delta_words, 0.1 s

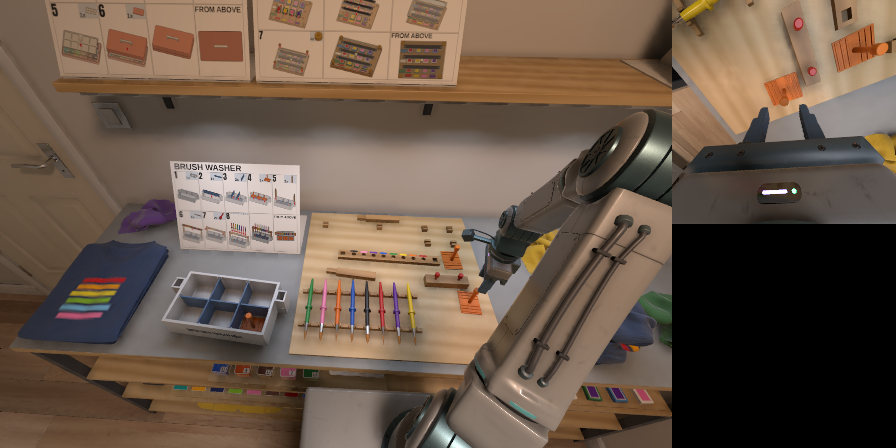R 399 676 438, 0 100 0, 37 0 93, 43. Base. Camera 801, 0 72 70, 100 0 0

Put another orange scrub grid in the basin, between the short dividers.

R left 1 down 10 away 1 tipaway 0 B500500500
